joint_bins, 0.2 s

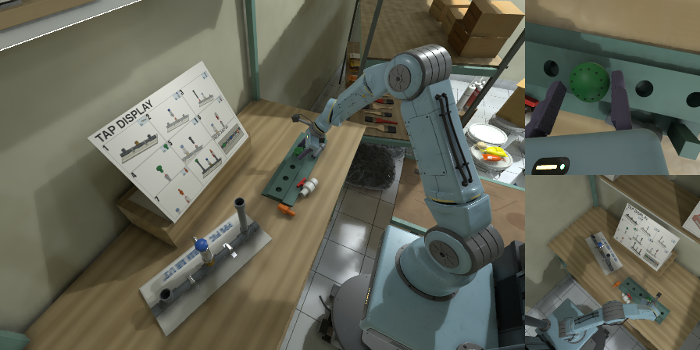R joints 37 40 0 104 51 38 60, 565 -272 58, 51 20 -84, 37 -93 0, 58. Torso joints 508. Camera 337 430 723, 33 -56 -76, -88 -47 -4

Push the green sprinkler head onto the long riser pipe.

127 133 130 126 133 124 126 205 128
